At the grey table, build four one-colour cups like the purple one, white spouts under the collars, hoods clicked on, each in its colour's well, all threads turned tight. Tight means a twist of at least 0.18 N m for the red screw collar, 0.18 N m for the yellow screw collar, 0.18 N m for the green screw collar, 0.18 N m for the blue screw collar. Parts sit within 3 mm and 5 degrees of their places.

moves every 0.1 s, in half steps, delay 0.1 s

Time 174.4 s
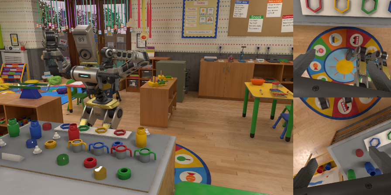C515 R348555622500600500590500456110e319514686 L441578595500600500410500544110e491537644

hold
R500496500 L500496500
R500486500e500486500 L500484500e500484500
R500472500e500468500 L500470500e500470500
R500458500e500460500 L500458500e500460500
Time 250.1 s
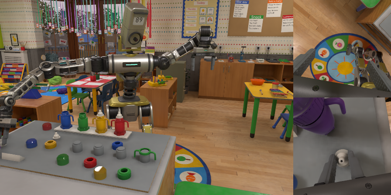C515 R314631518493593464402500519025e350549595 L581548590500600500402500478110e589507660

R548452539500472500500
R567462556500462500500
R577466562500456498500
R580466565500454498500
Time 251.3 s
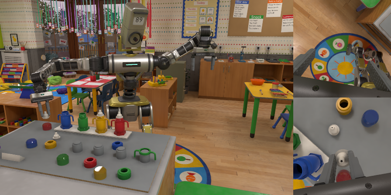C515 R360606558524593471425499434025e344548644 L581548590500600500402500478110e589507660

R578468568502454498500e512500537
R574472565502456498500e512504537
R557496548500468498500e508498522
R535520530500480498500e506498513
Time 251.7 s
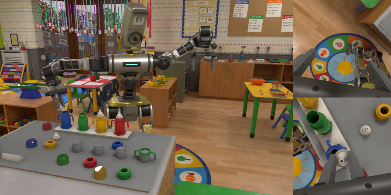C515 R376599572532593480450499413025e347549653 L581547590500600500402500478110e589507660

R516518515502490498500
R506506503
hold
hold
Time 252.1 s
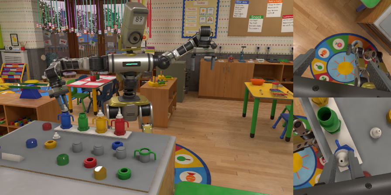C515 R379603575533593483455500410025e347548655 L581548590500600500402500478110e589507661

R498510500
R496520501
R498516502
hold
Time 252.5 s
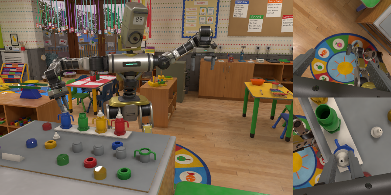C515 R379605575534593483456500410025e347548655 L581548590500600500402500478110e589507661

hold
R500500500
R500500500500500500515
hold
hold
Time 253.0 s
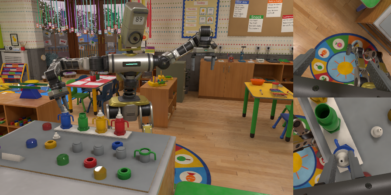C515 R379605575533593483455500410039e347548655 L581548590500600500402500478110e589507661

hold
R500496500
R500470498
R499442494500498500538
R499436471503492505500e483498457
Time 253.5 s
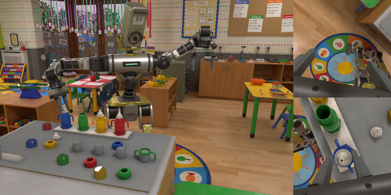C515 R378603575533593483455500410040e347548655 L580548590500600500402500478110e589507661

R499450447504486511500
R498486427506480513500
R496520416506476515500
R495538412505476517500
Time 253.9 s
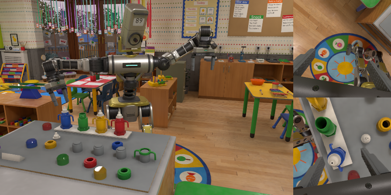C515 R378593564529595489465500406078e343546640 L580547590500600500402500478110e589507660

R495542412505476517500
R495542412503476517500
R495542410501476518500
R495542410501476518500e526500397
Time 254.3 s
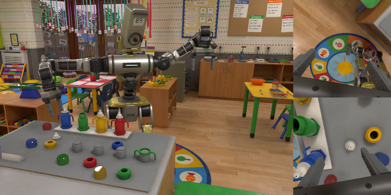C515 R377601545518598497483501402078e343545614 L581548590500600500402500478110e589507660

R495544412501476518500e531500404
R493554420499478518500e535502413
R494562428497482516500e539512428
R494564452498488510500
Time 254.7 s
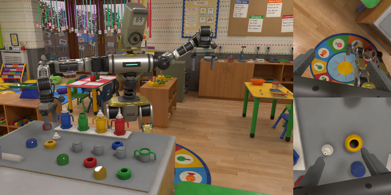C515 R377612526505600501500501400078e351545593 L581548590500600500402500478110e589507661

R496562477499494504500
R495538493
hold
R500500500
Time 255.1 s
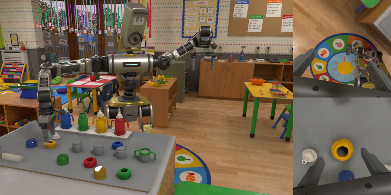C515 R376624519501600501506501400078e356549585 L581548590500600500402500478110e589507661

hold
R500504500
R500522500
R500542500
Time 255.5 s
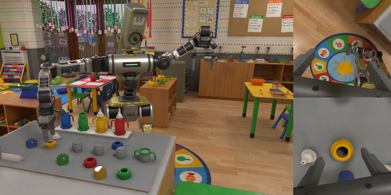C515 R376624519500600500506500400078e355549585 L581548590500600500402500478110e589507660

R500546498
R500538498
R502522500
R500508502500500502470
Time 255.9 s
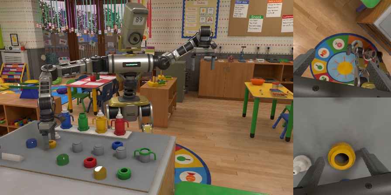C515 R376633519500600500506500400078e357551583 L581548590500600500402500478110e589507660

R500500500
hold
hold
R502496502500498500500
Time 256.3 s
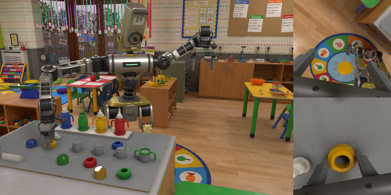C515 R376634519500600500506500400054e357552583 L581548590500600500402500478110e589507660

R511472508500486500493
R524448516500472500504
R545440532500446500500
R565444546500424498500
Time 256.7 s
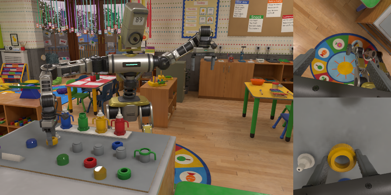C515 R379628521500600500517500401054e356550585 L581548590500600500402500478110e589507660

R572446551500414498500
R572446553502412500500
R574444553502414500500
R574446553502414500500e501484496
